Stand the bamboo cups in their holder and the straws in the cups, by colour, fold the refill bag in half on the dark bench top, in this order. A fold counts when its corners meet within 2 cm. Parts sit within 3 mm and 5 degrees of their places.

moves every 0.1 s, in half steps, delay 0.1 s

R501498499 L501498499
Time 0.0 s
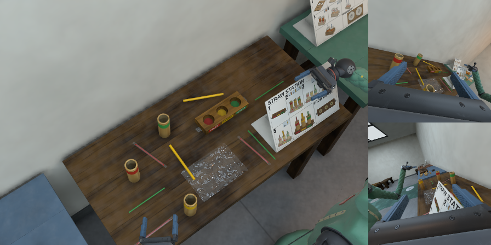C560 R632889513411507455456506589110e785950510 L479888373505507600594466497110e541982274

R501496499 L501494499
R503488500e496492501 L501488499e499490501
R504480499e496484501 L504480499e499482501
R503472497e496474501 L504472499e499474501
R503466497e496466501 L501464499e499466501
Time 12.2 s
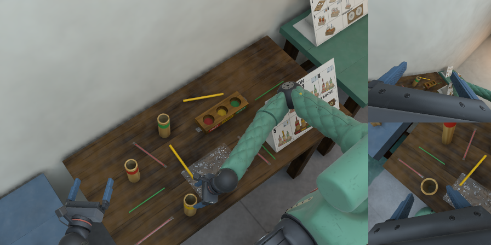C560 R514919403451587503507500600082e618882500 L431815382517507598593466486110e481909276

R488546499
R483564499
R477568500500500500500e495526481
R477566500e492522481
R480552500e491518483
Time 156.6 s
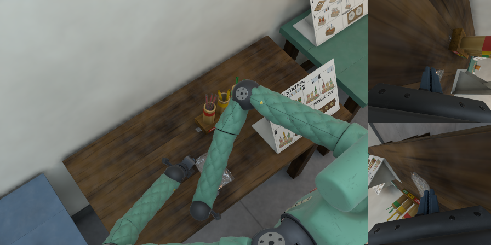C560 R535959427532566569443571459002e566845478 L512959460539568562557429542002e442861327

R493516492 L495516491
hold
R503498500
hold
hold
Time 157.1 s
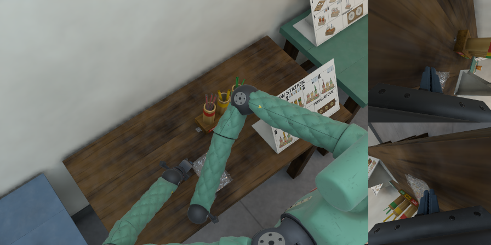C560 R533962426531566569443570458002e565849475 L510962458539568562557429542002e442861326

L506498499
hold
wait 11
R503496500500500500517 L507498498500500500517
hold
hold
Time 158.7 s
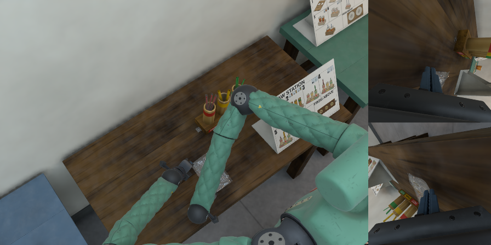C560 R533962426531566569443571458004e565849475 L510962458539568562557429542002e442861326

hold
hold
hold
hold
hold
R481486483 L485484483
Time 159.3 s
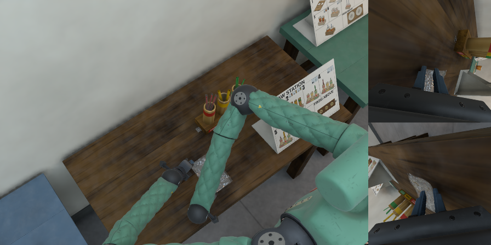C560 R533962426531566569443571458019e565849475 L510962458539568562557429542019e442861326

R459472468 L463470469e478430498
R456450466 L460450467
R468436473 L472436474
R482440484 L488440483
R491454493 L495454491e490454503
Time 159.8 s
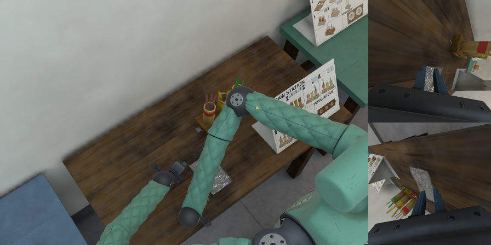C560 R524952419531566569443571458019e561845471 L501952452539568562557429542019e438848320

R497474498 L505472496
hold
R501498498
hold
hold
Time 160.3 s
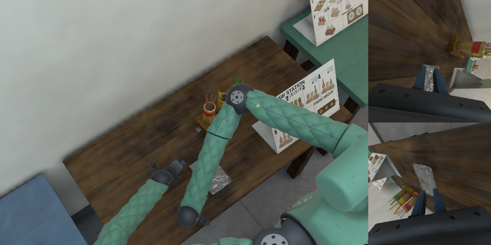C560 R523947418531566569443571458019e560841471 L500947451539568562557429542019e437843319

hold
R517482521498512506540 L488476493498502509540
R531468544495524514540 L466452489498504516540
R543454569491534521540 L449430484498506526540e492442474
R552446580490540525535e578436596 L439418481497506530540
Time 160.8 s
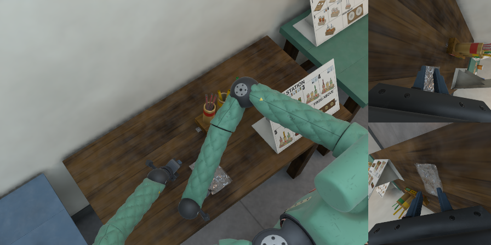C560 R526943424534570563434565463046e565839477 L494941449535572561563434541031e437839315

R554442587489544527500e589426597 L430410479496506532528
R554438587491546528500e610444600 L422406473496508535500
R552440586489546527500e627462598 L422406473496508535500
R551438588488548529500 L420404476495508536500
R551438590488548529500 L420402476495508536500
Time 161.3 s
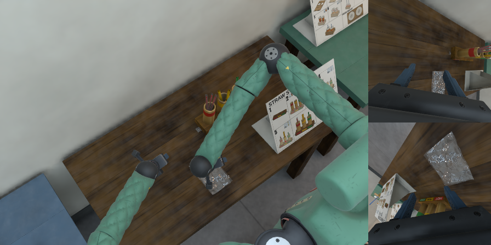C560 R540928448536584540410542491070e592824504 L473917443514581557582459539070e436823301

R552440586489546527500 L423406478494508534500e507460465
R551440588489546527500 L424408477494506534500
R550438589489546527500 L426410478496506532500
R550440589489546527500 L435422480496506528500
R547438587491546528500 L444432484497504523500e504478488
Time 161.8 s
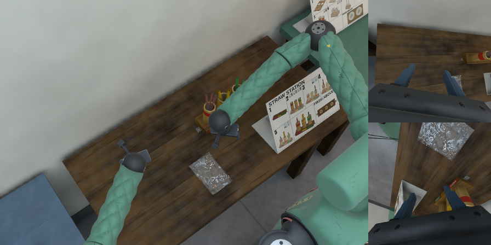C560 R553912472524595517406519528070e635815524 L453893437493585553593487534070e439813288

R545438588491546528500 L459448488498504519500
R546436591488546529500 L469458491498502516500
R547436592488546529500 L485478493
R547436592490546530500e644512487 L497490498500500503500
R546438591491544528500e626512481
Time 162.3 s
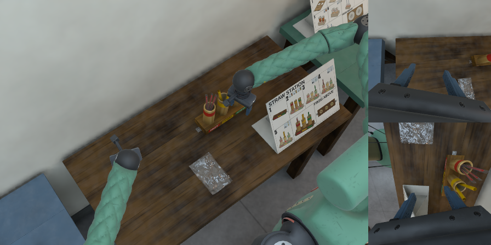C560 R564896496502600501424501565070e679812527 L444883434483584551595500532070e440810283

R546436594489546527500e617506477
R545434593488546529500e608500472
R546436594490546530500
R546436594490546530500
R546432594489544527500
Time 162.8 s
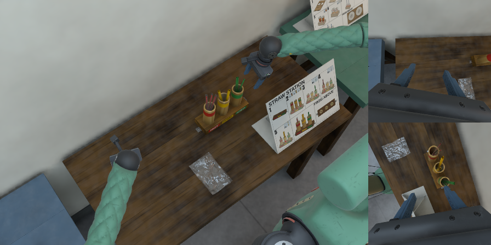C560 R576879521474597496459493591070e713813520 L444883434483584552595500532070e440810282

R545436593489544527500
R541438590491544528500e558502471
R539444581492538524500e547498476
R535450570494532521500e532498482
R527460554495526516500
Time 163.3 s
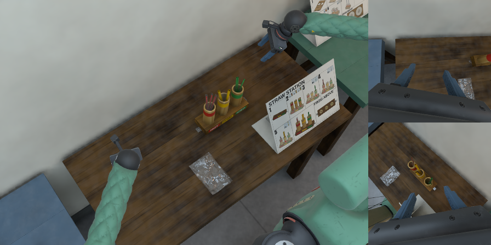C560 R586863545452588501498497600070e734813511 L444883435483584552595500532070e440810282

R519468537496520512500
R510482520
R504492505500504503500
hold
R502498497500500500500
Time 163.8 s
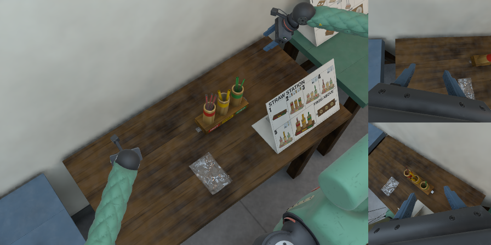C560 R590858553446584505510500599070e739814507 L444883435483584552595500532070e440810283

R501498496
L501496498
hold
R500496497
R498496496 L500496497
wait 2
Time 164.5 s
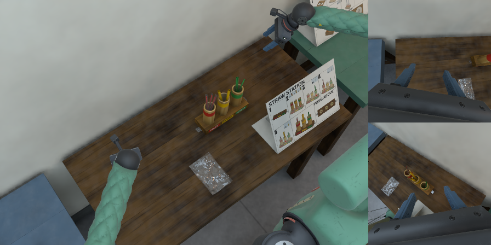C560 R589858552446584505510500600070e739814508 L444883435483584552595500532070e440810283

L502498497
hold
hold
hold
hold
hold
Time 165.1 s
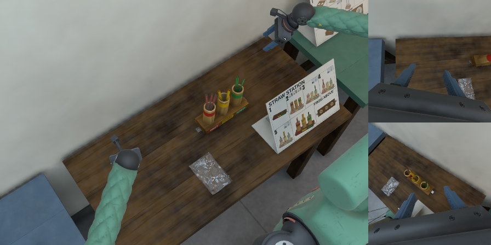C560 R589858552446584505510500600070e739814508 L444883435483584552595500532070e440810282

hold
hold
hold
hold
hold
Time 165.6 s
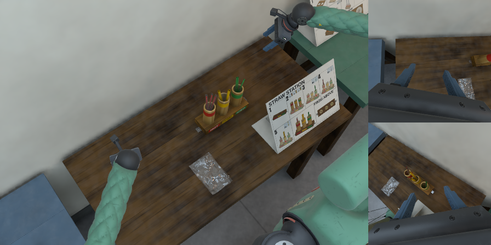C560 R589858552446584505510500600070e739814508 L444883435483584552595500532070e440810282

done
